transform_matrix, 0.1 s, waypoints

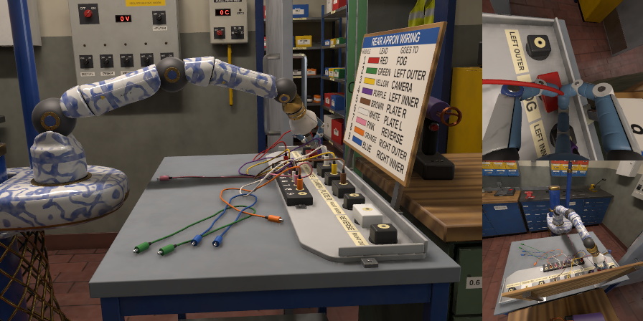R 814 211 920, 48 50 -73, 76 -65 6, 2, tips 0 -15 132, 7 1 132, -3 3 132. Base. Camera 520 -1242 1203, 3 97 -22, 100 -4 -3
matrix: 0.443 0.760 0.476 0.814 0.579 -0.647 0.496 0.211 0.684 0.056 -0.727 0.920; gripper: 0.002; thumb: 0.000 -0.015 0.132; index: 0.007 0.001 0.132; middle: -0.003 0.003 0.132
base: 0.000 0.000 0.000

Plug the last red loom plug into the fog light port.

matrix: 0.444 0.762 0.472 0.815 0.584 -0.646 0.492 0.206 0.679 0.057 -0.731 0.909; gripper: 0.001; thumb: 0.000 -0.004 0.126; index: -0.009 -0.005 0.121; middle: 0.010 -0.006 0.120
